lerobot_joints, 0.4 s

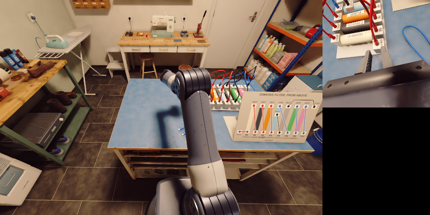R joints -13 55 59 -48 77 -69, 647 -27 134, 11 -71 -69, -99 -15 0, 25. Torso joints 517. Base. Camera 21 155 692, 68 1 -74, 2 -100 0
{"j1.pos": -13.2, "j2.pos": 55.3, "j3.pos": 58.6, "j4.pos": -47.6, "j5.pos": 76.7, "j6.pos": -69.1, "grip.pos": 22, "t1.pos": 517.0, "forward.pos": 0.0, "left.pos": 0.0, "turn_left.pos": 0.0}

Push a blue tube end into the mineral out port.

{"j1.pos": -13.8, "j2.pos": 55.0, "j3.pos": 58.1, "j4.pos": -47.2, "j5.pos": 77.9, "j6.pos": -69.3, "grip.pos": 22, "t1.pos": 516.9, "forward.pos": 0.0, "left.pos": -0.1, "turn_left.pos": 0.0}
